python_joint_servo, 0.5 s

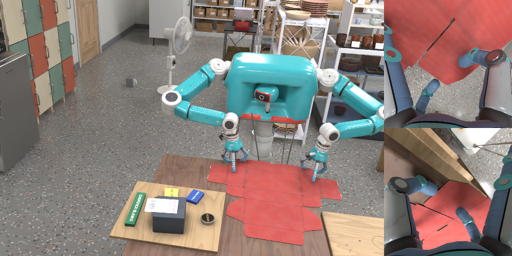R joints 57 50 -75 124 65 -72 -2, 328 -135 5, 0 21 -98, 4 98 21, 41, tips 0 -28 111, 93 0 111, 0 26 111, -93 0 111. L joints 44 61 -63 125 -112 73 -23, 337 214 4, 0 -21 -98, -4 -98 21, 41, tips 0 27 112, 95 0 110, 0 -27 111, -96 0 108. Torso joints 413. Base. Camera 1880 -166 940, -89 -11 -45, -14 99 4
right.servo_j([0.995, 0.872, -1.310, 2.166, 1.134, -1.261, -0.040])
right.gripper.move(0.041)
right.move_thumb(0.000, -0.028, 0.111)
right.move_index(0.093, 0.000, 0.111)
right.move_middle(0.000, 0.026, 0.111)
right.move_ring(-0.093, 0.000, 0.111)
left.servo_j([0.777, 1.071, -1.091, 2.186, -1.947, 1.278, -0.397])
left.gripper.move(0.041)
left.move_thumb(0.000, 0.027, 0.112)
left.move_index(0.095, 0.000, 0.110)
left.move_middle(0.000, -0.027, 0.111)
left.move_ring(-0.096, 0.000, 0.108)
torso.move(0.413)
base.move(0.000, 0.000, 0.000)

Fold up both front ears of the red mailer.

right.servo_j([1.009, 0.848, -1.306, 2.162, 1.140, -1.275, -0.022])
right.gripper.move(0.042)
right.move_index(0.096, 0.000, 0.108)
right.move_middle(0.000, 0.027, 0.111)
right.move_ring(-0.095, 0.000, 0.109)
left.servo_j([0.793, 1.048, -1.091, 2.193, -1.950, 1.299, -0.368])
left.gripper.move(0.031)
left.move_thumb(0.000, 0.027, 0.111)
left.move_index(0.096, 0.000, 0.109)
left.move_middle(0.000, -0.026, 0.111)
